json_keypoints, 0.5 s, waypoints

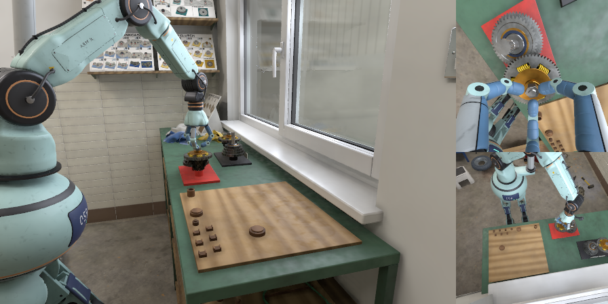R 426 360 127, 0 0 -100, 58 -82 0, 26, tips 0 -22 132, 19 9 133, -16 11 133. Base. Camera 257 -753 403, 25 93 -26, 97 -26 -2
{"arm": {"points": [426.3, 359.6, 247.2, 413.3, 378.2, 127.2, 439.6, 340.9, 127.2], "thumb": [0.0, -22.1, 132.2], "index": [18.7, 8.8, 132.9], "middle": [-16.1, 11.4, 133.0]}, "base": [0.0, 0.0, 0.000]}

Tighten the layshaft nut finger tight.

{"arm": {"points": [393.6, 360.0, 330.7, 370.4, 392.9, 210.7, 417.0, 326.9, 210.7], "thumb": [0.0, -37.1, 138.8], "index": [33.8, 19.1, 139.8], "middle": [-33.9, 19.7, 139.7]}, "base": [-0.1, 0.1, 0.000]}
